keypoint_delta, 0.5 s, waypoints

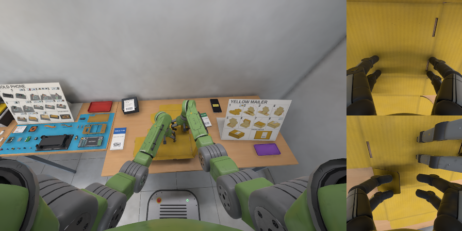R 47 816 462, -17 98 2, -98 -17 -6, 46, tips 18 -30 132, 18 32 131, -18 32 131, -18 -31 131. L -55 838 387, 0 100 1, -100 0 -5, 108, tips 18 61 147, 18 -63 147, -18 -62 147, -18 62 147. Base. Head 0 55. Camera 855, 0 82 57, 100 0 0

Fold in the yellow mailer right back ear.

R508499501503501501495499500t500497500i500499500m500500500r500499500 L500514498496499497505500497t500501500i500498500m500501500r500492502 B500500500
